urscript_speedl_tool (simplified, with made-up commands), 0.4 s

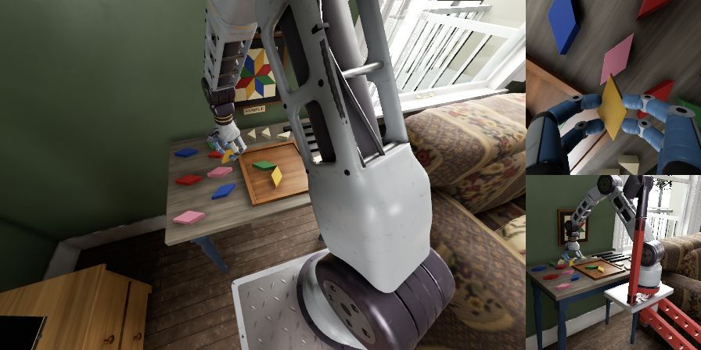R -130 478 514, -1 100 0, -82 -1 57, 25, tips 19 -22 131, 18 19 131, -18 18 130, -18 -21 131. Camera 541, 0 76 64, 100 0 0

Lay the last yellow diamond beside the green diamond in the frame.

speedl(in_tool([-0.178, -0.204, 0.000, 0.00, 0.01, -0.69]), a=5)
rq_move(235)
set_thumb([0.000, 0.000, 0.000])
set_index([0.000, 0.000, 0.000])
set_middle([0.000, 0.000, 0.000])
set_ring([0.000, 0.000, 0.000])
